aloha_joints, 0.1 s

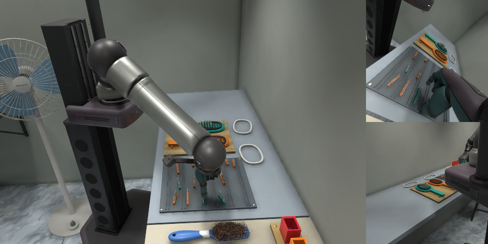R joints 59 66 36 68 -8 81 -134, 465 -262 59, 0 0 -100, -24 97 0, 34, tips 15 13 124, 15 80 126, 6 43 74, -10 40 66, -22 39 59. Torso joints 687. Base. Camera 604 -876 647, -26 83 -49, 96 27 -6
[1.026, 1.155, 0.622, 1.192, -0.142, 1.407, -2.342, 0.35, 0.015, 0.013, 0.124, 0.015, 0.080, 0.126, 0.006, 0.043, 0.074, -0.010, 0.040, 0.066, -0.022, 0.039, 0.059, 0.687, 0.000, 0.000, 0.000]

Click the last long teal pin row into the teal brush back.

[1.023, 1.171, 0.615, 1.182, -0.149, 1.399, -2.348, 0.35, 0.015, 0.013, 0.124, 0.015, 0.080, 0.126, 0.006, 0.044, 0.074, -0.010, 0.040, 0.066, -0.021, 0.039, 0.060, 0.688, 0.000, 0.000, 0.000]
